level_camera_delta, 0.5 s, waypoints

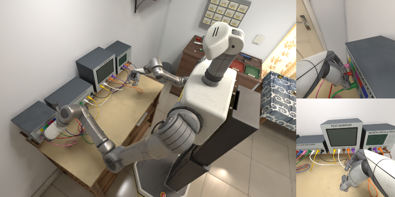R -20 793 797, -32 81 -49, -71 13 69, 6, tips 17 34 122, 18 67 124, 7 47 80, -11 44 71. L -450 866 411, -39 89 25, 46 -5 89, 0, tips 18 -42 123, 19 -62 123, 7 -49 69, -11 -47 60. Base. Camera 1744, 10 76 64, 99 -13 0

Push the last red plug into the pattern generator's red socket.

R499500500500500500499t500500500i500499500m500500500r500500499 L494500504500500500501t506463475i509534473m500500500r500500500 B500500500
